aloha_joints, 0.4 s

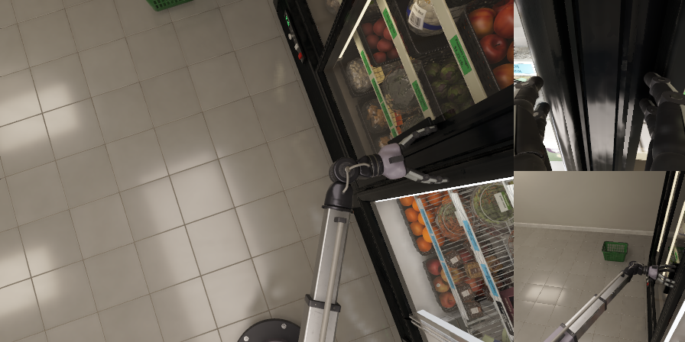R joints 75 209 213 -90 -67 0, 89 -1019 1220, -79 -61 0, 61 -79 0, 120, tips 18 -74 147, 18 62 151, -18 62 151, -18 -74 146. Torso joints 889. Camera 434 -648 2219, 6 -12 -99, -90 -44 0
[1.307, 0.209, 0.213, -1.570, -1.177, -0.003, 0.95, 0.018, -0.074, 0.147, 0.018, 0.062, 0.151, -0.018, 0.062, 0.151, -0.018, -0.074, 0.146, 0.889]

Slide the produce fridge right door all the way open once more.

[1.294, 0.225, 0.229, -1.566, -1.108, -0.003, 1.00, 0.018, -0.074, 0.147, 0.018, 0.084, 0.142, -0.018, 0.084, 0.142, -0.018, -0.074, 0.146, 0.889]
